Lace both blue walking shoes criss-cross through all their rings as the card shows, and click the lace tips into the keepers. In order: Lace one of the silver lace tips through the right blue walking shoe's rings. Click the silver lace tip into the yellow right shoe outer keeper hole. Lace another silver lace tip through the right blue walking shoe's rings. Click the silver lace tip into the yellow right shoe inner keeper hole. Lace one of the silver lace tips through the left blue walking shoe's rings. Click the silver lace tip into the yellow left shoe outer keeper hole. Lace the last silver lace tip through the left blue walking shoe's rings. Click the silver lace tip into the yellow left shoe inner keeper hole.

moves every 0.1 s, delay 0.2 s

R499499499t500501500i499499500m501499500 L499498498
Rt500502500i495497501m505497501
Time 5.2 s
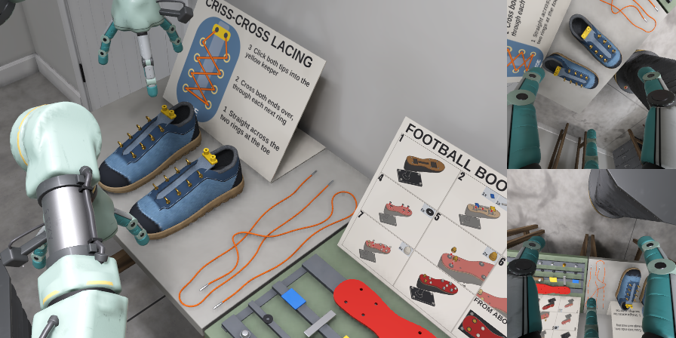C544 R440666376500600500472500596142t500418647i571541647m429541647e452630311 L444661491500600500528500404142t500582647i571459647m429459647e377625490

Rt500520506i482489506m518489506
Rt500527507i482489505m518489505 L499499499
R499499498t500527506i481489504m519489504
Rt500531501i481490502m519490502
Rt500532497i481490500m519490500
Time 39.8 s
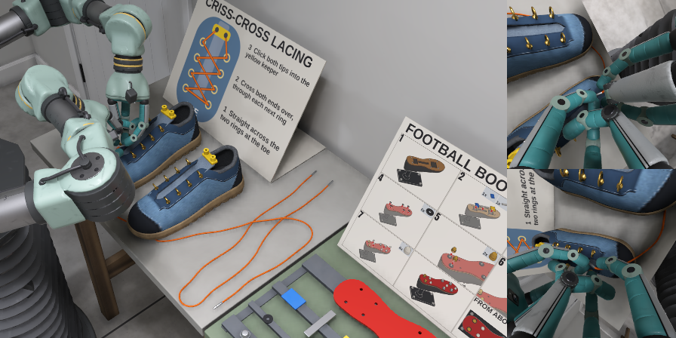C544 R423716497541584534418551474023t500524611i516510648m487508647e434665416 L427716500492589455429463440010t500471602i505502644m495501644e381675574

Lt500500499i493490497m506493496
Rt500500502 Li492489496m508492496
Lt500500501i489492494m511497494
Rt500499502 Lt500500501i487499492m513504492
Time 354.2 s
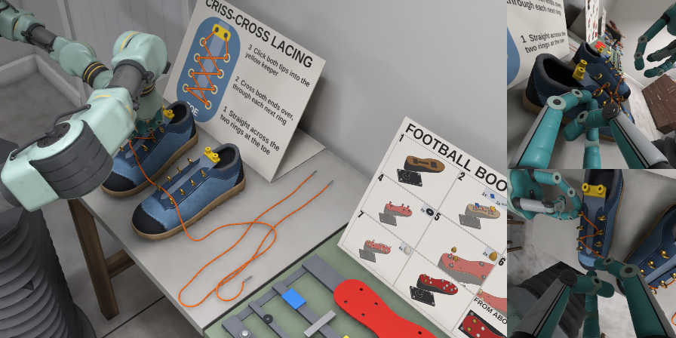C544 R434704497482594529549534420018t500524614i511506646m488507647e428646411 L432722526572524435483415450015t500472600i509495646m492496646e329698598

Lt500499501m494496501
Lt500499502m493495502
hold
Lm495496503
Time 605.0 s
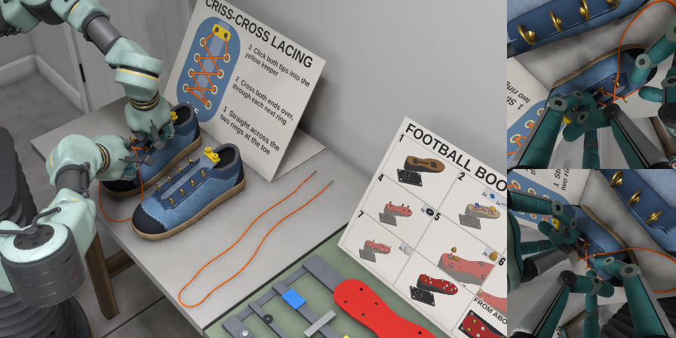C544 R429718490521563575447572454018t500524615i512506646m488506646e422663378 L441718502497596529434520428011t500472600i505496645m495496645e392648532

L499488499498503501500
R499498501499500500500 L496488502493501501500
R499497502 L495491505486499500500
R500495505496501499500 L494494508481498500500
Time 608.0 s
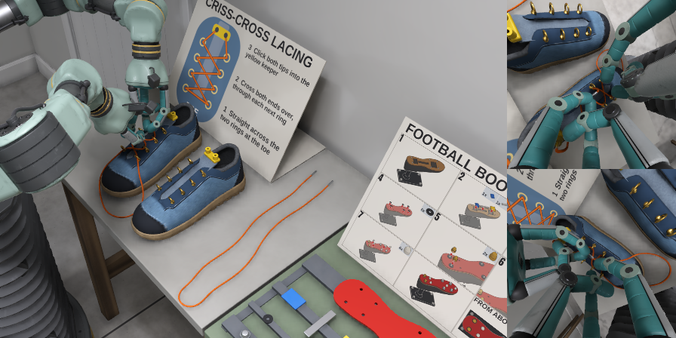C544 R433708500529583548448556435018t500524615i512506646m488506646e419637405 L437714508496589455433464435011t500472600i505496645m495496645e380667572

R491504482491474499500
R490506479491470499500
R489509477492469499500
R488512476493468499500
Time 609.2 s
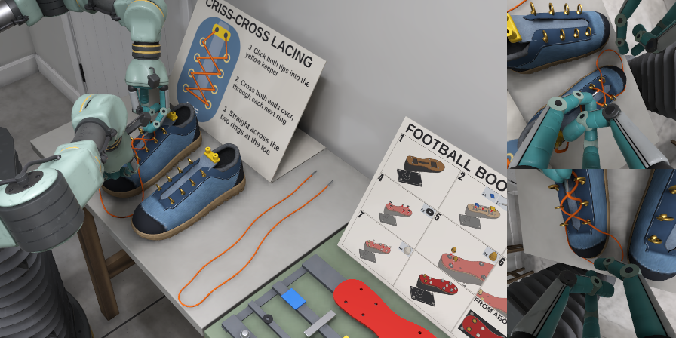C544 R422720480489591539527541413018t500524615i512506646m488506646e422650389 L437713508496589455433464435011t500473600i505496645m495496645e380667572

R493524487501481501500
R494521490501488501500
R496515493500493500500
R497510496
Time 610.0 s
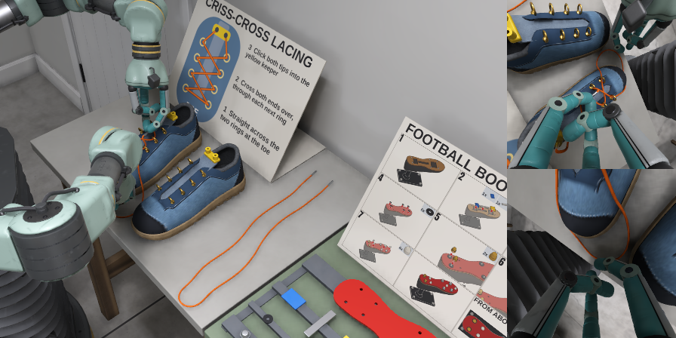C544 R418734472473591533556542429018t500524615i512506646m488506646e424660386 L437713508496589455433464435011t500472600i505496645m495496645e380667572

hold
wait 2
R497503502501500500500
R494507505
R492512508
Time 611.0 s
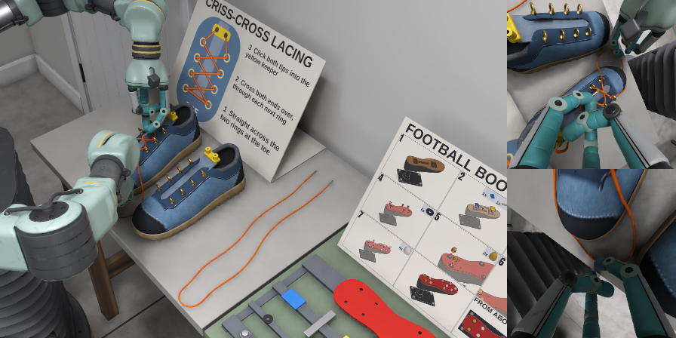C544 R416738474473590533556543429018t500524615i512506646m488506646e425662388 L437714508496589455433464435011t500472600i505496645m495496645e380667572

R497506501
R498505501
R499504501
hold
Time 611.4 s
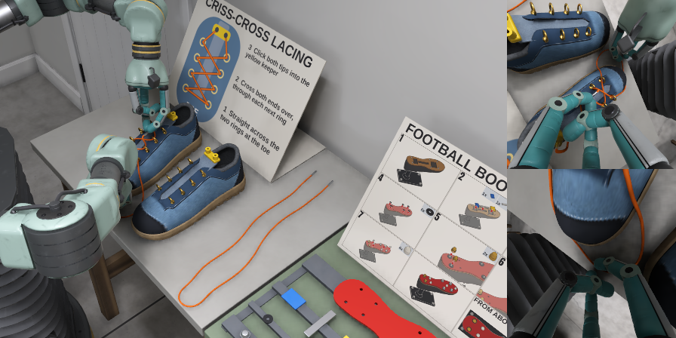C544 R415741475473590533556543429018t500524615i512506646m488506646e426664389 L437714508496589455433464435011t500472600i505496645m495496645e380667572

Ri501502502m500502502
Ri502503503m500504502
Ri503504503m500506503
Ri504505504m499508503
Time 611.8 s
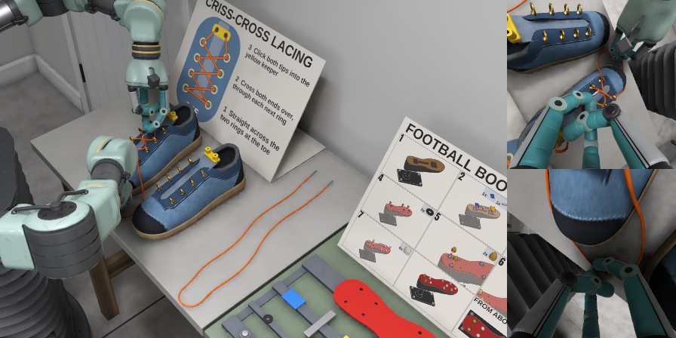C544 R415742475474590533556543429016t500524615i511506646m489505646e426664390 L437713508496589455433464435011t500472600i505496645m495496645e380667572

Ri506506503m499509502
hold
hold
R499502499
hold
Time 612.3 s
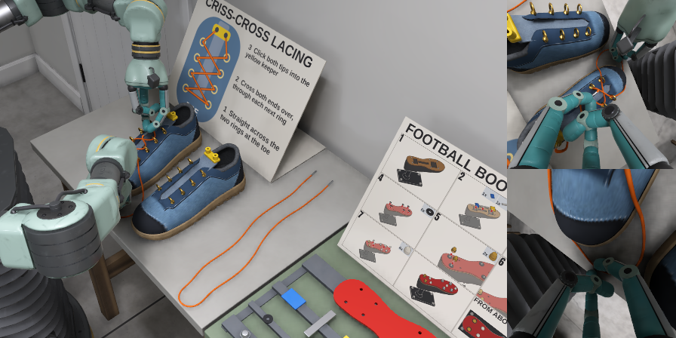C544 R415742475474590533556543429017t500524615i511507647m489507647e426664390 L437713508496589455433464435011t500472600i505496645m495496645e380667572

hold
hold
Ri488492494m512491493
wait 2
Rm508496496
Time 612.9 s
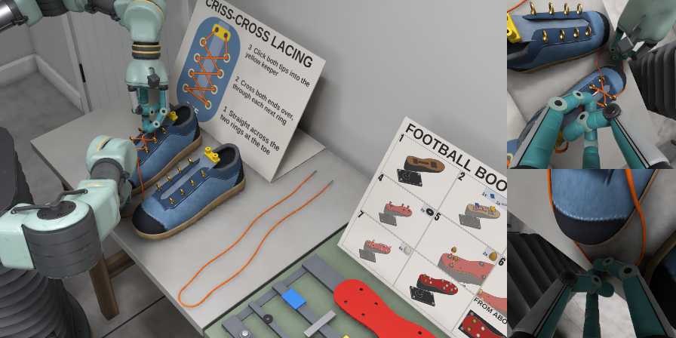C544 R415742475474590533556543429015t500524615i510506646m491507646e426664389 L437714508496589455433464435011t500472600i505496645m495496645e380667572

hold
hold
Rt500500497
Rt500500496
Rt500500497
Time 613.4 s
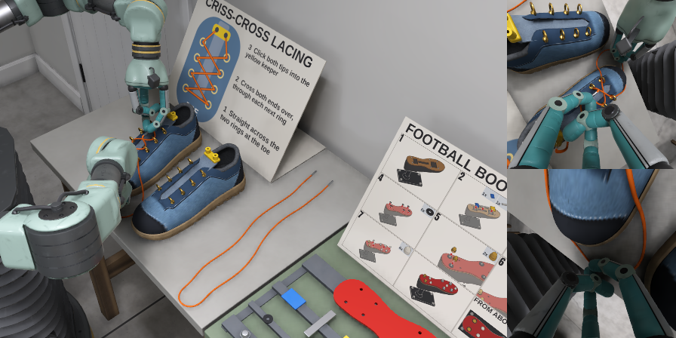C544 R415742475473590533556543429008t500524613i507500644m495500644e427665390 L437713508496589455433464435011t500472600i505496645m495496645e380667572

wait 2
R499496500
R499492500t500500501
R499487500t500500502
R499484500t500500502
R499485500
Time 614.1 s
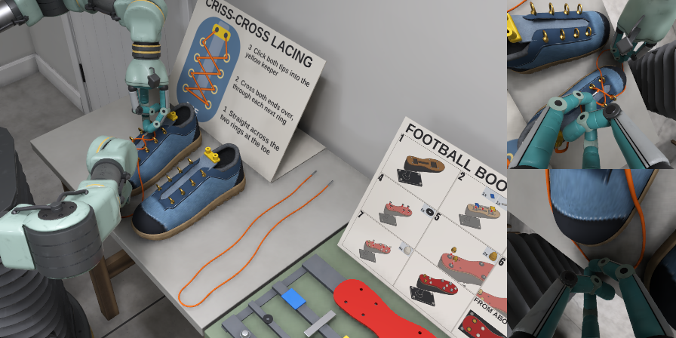C544 R415742475473590533556543429008t500524611i507500644m495500644e426664389 L437714508496589455433464435011t500472600i505496645m495496645e380667572

R499487500t500500498
hold
R499495500
hold
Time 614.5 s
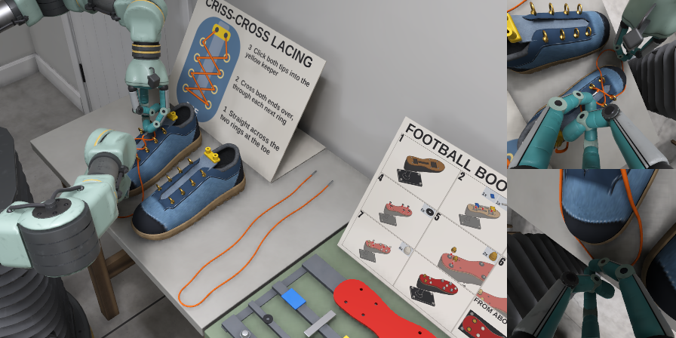C544 R415737475474590533556543429008t500524612i507500644m495500644e426662389 L437713508496589455433464435011t500472600i505496645m495496645e380667572

hold
Rt500500501
hold
Rt500500502
Rt500500502
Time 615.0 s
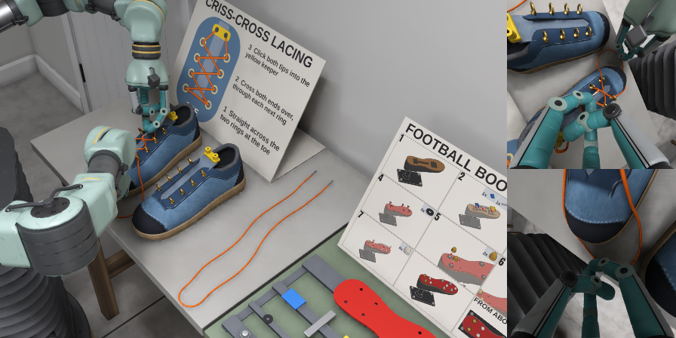C544 R415736475473590533556543429008t500524611i507500644m495500644e425661389 L437714508496589455433464435011t500472600i505496645m495496645e380667572

Rt500500501i503506502m495506502
Rt500500498i505506502m494507503
Ri504506502
Ri503503501m496503501
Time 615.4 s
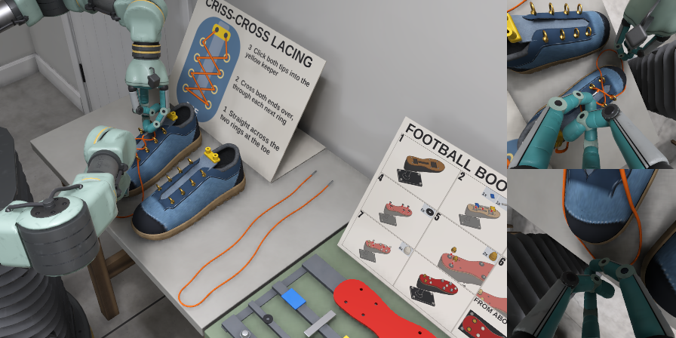C544 R415736475473590533556543429011t500524613i508503645m493502645e425661389 L437714508496589455433464435011t500472600i505496645m495496645e380667572

hold
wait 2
Rt500500501
Rt500500502
Rt500500502
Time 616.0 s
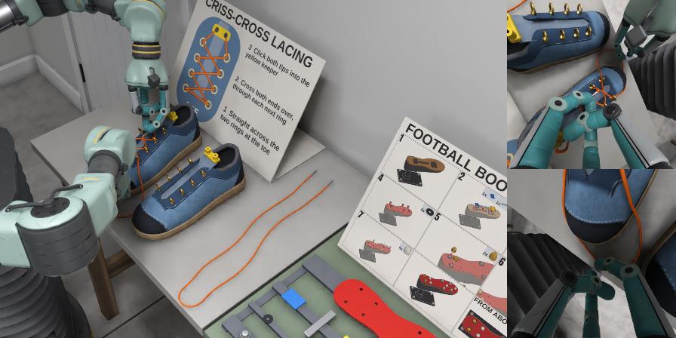C544 R415736475473590533556543429018t500524611i512507647m488507646e425661389 L437714508496589455433464435011t500472600i505496645m495496645e380667572

Rt500500502
Rt500500502
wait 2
R499503500
R499507501
R499511501
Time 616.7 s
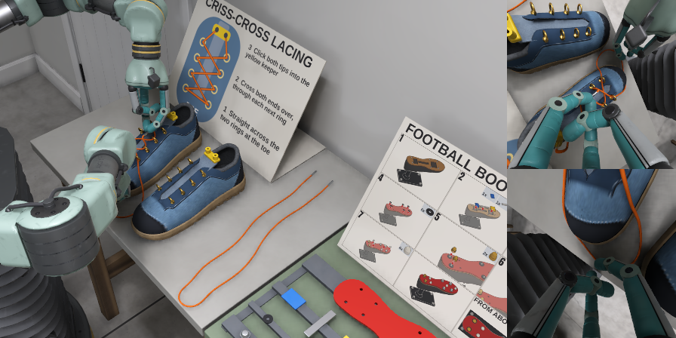C544 R415736475473590533556543429018t500524615i512507647m488507646e425661389 L437714508496589455433464435011t500472600i505496645m495496645e380667572

R499512500
R499510500
R499508500
R498505499
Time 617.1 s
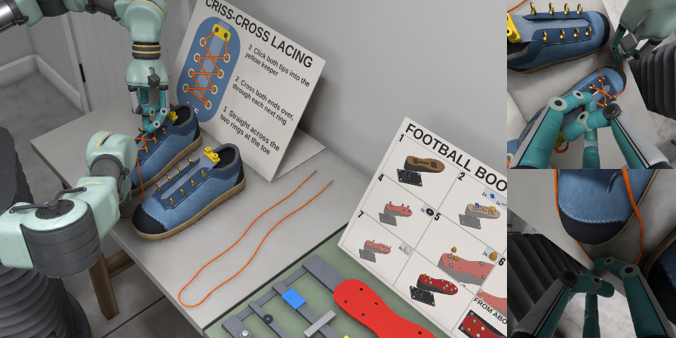C544 R415740475473590533556543429018t500524615i512507647m488507646e426663389 L437714508496589455433464435011t500472600i505496645m495496645e380667572

R497502498
R494500496
R492500494m500500501
R491500493i500501501e498496497
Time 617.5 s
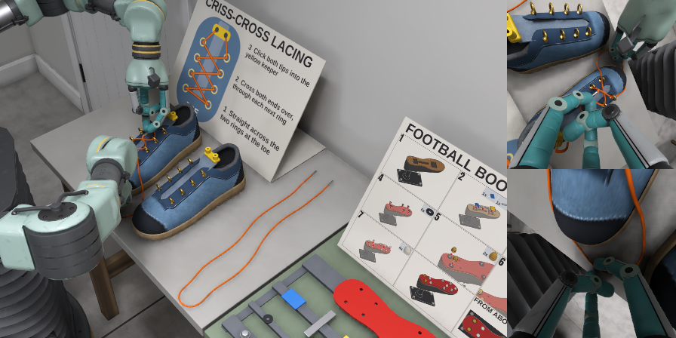C544 R415742475474590533556543429018t500524615i512506646m488507646e426665389 L437714508496589455433464435011t500472600i505496645m495496645e380667572

R490500492i501502501m499501502e498497496
R490500492i501503502
R489500491i500504501m497502502
R490500492i500505501m499500500
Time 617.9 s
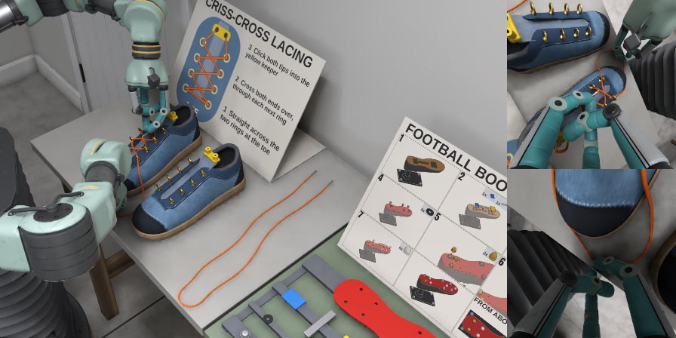C544 R412742473474590534556543429018t500524615i512506647m489506647e426663388 L437714508496589455433464435011t500472600i505496645m495496645e380667572

R490500492i499506501m500500499
R490500492i499507501
R490500493i499507501m501500499
R493501495i501503501
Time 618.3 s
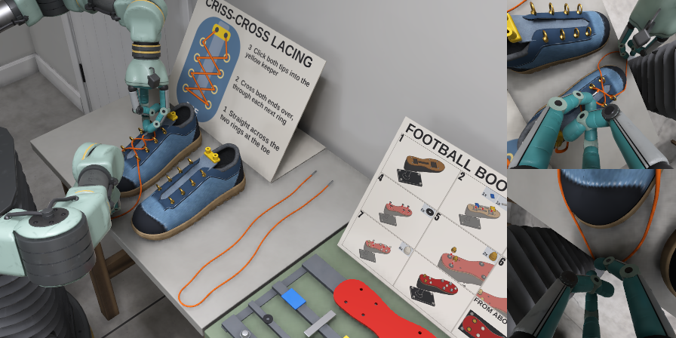C544 R409742470474590533556543429019t500524615i511508647m488507647e425663385 L437713508496589455433464435011t500472600i505496645m495496645e380667572

R496503497i501497500
R498505498i501495499
R499507499
R500507499i500496499
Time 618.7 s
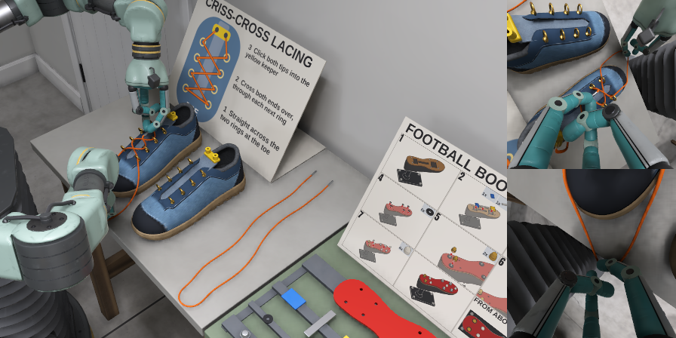C544 R407743469474590533556543429020t500524615i512510648m488507647e424663384 L437714508496589455433464435011t500472600i505496645m495496645e380667572

R500507499i502497500
Ri504499502
Ri507503503
R498503501i510508505
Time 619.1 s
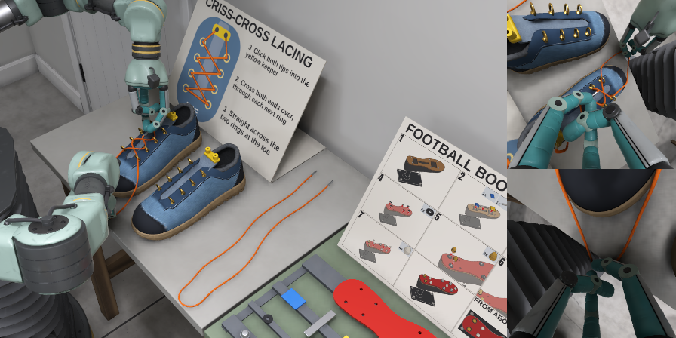C544 R408744468474590534556543429016t500524615i509503644m488507647e424665383 L437713508496589455433464435011t500472600i505496645m495496645e380667572

Ri512513506
Rt500500499i513517506
Rt500500498i512519506 L499499500
Rt500500499i512520506
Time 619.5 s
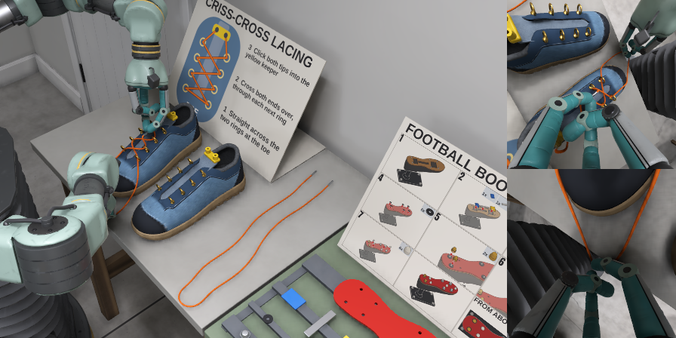C544 R408744468474591534557542429016t500524615i510503645m488507647e424665383 L437713508496589455433464435011t500472600i505496645m495496645e380667572

Ri511521505
Rt500500501
R500505499499500501500
Ri513518505
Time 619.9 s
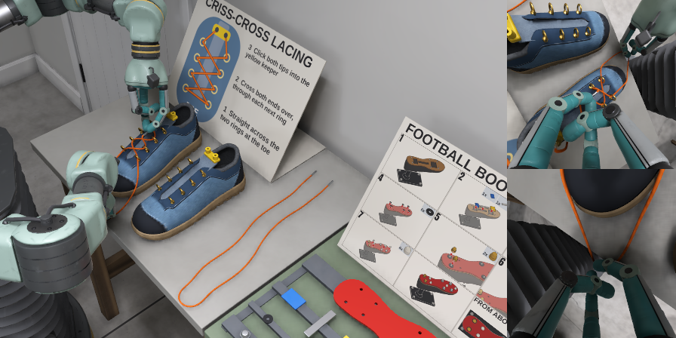C544 R407744468474591534557542430017t500524613i509506645m488507647e424665383 L437713508496589455433464435011t500472600i505496645m495496645e380667572

Ri514516506
Ri514515506
Ri515514506
Ri515513506
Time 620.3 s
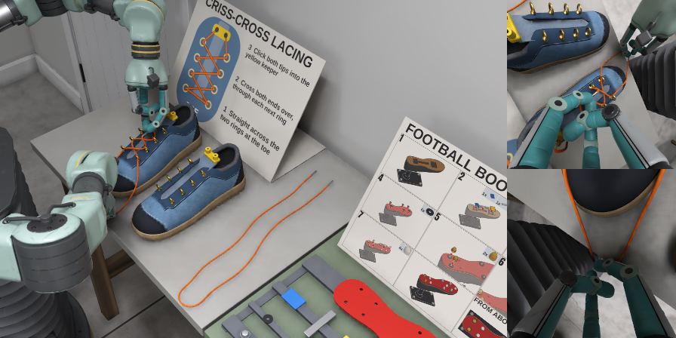C544 R407744468475591534557542430017t500524614i509507645m488507647e424665383 L437713508496589455433464435011t500472600i505496645m495496645e380667572

Ri516512506
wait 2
R501504501
Ri515514506
hold
Ri514515506
